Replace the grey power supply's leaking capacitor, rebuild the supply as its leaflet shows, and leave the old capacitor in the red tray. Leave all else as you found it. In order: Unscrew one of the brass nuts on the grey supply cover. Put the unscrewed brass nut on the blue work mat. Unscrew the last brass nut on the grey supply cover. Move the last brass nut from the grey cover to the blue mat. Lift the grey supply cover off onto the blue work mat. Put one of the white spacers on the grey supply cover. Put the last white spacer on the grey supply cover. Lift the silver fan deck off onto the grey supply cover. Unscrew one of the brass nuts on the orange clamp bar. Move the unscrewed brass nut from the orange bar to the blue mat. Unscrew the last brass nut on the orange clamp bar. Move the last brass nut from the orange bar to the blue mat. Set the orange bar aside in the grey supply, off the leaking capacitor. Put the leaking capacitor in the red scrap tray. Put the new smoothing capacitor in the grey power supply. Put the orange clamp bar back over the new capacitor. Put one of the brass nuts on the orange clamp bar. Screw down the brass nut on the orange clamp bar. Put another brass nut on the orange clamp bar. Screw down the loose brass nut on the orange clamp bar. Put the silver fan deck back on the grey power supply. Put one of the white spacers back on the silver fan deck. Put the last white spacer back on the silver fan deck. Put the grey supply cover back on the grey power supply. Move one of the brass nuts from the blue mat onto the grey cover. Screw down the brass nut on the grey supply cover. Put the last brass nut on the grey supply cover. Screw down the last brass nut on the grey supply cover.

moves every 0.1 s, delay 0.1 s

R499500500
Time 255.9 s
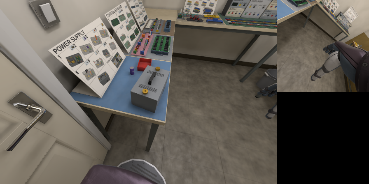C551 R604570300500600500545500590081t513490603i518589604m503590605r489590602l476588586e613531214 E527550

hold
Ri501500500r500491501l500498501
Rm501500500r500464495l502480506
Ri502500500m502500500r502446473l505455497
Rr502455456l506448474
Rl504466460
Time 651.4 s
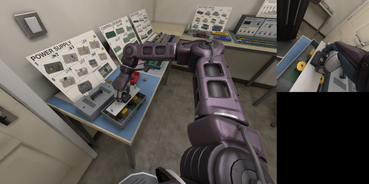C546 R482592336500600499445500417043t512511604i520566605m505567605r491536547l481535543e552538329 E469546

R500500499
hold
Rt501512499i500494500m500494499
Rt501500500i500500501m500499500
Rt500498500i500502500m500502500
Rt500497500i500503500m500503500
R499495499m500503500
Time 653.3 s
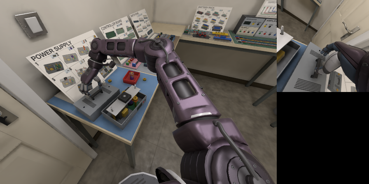C546 R441590343500600499431500428049t512508605i520570606m506570605r491534554l481533549e511540329 E469546

R471509504501504500500r500500501
R483505502
hold
hold
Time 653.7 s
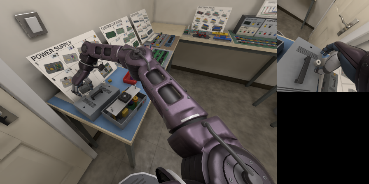C546 R432593344500600500429500430049t512508605i520570606m506570605r491534555l481533549e501544326 E469546

hold
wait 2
R499506499t500505500i500496500m500495500l501499501
R500512500
R500515500i500496500m500495500
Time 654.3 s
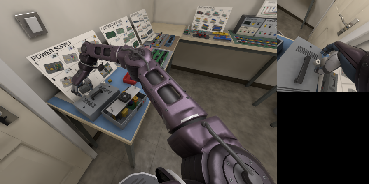C546 R432594345500600500429500430047t512509605i520569606m506569605r491534555l482533550e501544326 E469546

R500513499t500504500i500496500m500497500
Rt500505499i499497499m500497499l500500499
R499502498t500503500i500497500m500499500l500500499
Rt501507499i499495499m500496499r500500499
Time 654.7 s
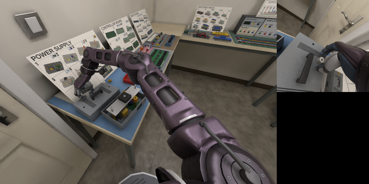C546 R432599345500600500429500430035t513516604i520563605m506563605r491534555l482533550e501547326 E469546

Rt500500501i500499500m500500501r500499500
Rt500499500i500501500l500500501
Rt500503500i500496500m500496500r500500501
Rt500505500i500496500m500495500
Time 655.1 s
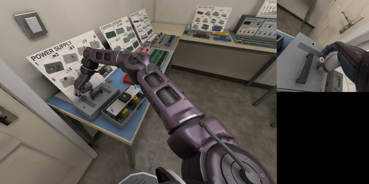C546 R432599345500600500429500430032t513517604i520562605m506562605r491533555l482533550e501547326 E469546

R500499499i500495500m500495500
Rt500504500i500496500m500495500
Rt500504500i500496500m500495500
Rt500504500i500495500m500495500
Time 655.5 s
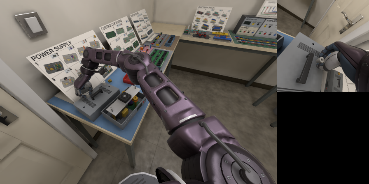C546 R432599345500600500429500430019t513523605i520555605m506555605r491534556l482533550e501547326 E469546

Rt500504500i500496500m500495500
Rt500504500i500495500m500495500
Rt499500500i500495500m500499500
Ri500495500
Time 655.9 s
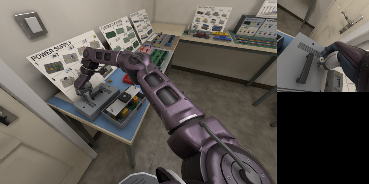C546 R432599345500600500429500430013t513525605i520551606m506551606r491534556l482533550e501547326 E469546

R500500499t500506498i500499499m500497498r500500499l500500499
Rt502513497i499498499m499494498r500500498l501500498
Rt502514496i499498498m499494498r500500497
Rt502512497i499496499l501501498
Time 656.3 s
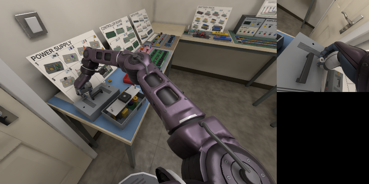C546 R432599345500600500429500430011t513527604i520550605m505551606r491534554l482533549e501547326 E469546

R500495498m500493497r500500498l501500498
R500488498t501510497i499495498r500500498l501500498
R505480495t500510497r500500498l500500498e509484503
R512476489500501500500e524476506
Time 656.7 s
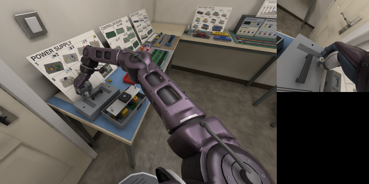C546 R433596344500600500429500430011t514527604i519550605m505551606r492534552l483533547e501546326 E469546

R523476482r500500498l500500498
R534479475500502500500
R541483470
R543485468500502500500t500513496i500495499r500501498l500501498e557478502
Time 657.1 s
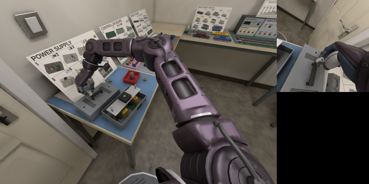C546 R445587336500600500427500432011t513527605i519550605m505551605r492534550l482533545e521534330 E469546

R542486467t500514495i500494498m499492496e553481498
R543486467499502500500t500515495r500501498e552482494
R541487469499502500500i499494498l500501499e548487492
R537489472r500501499e542490491
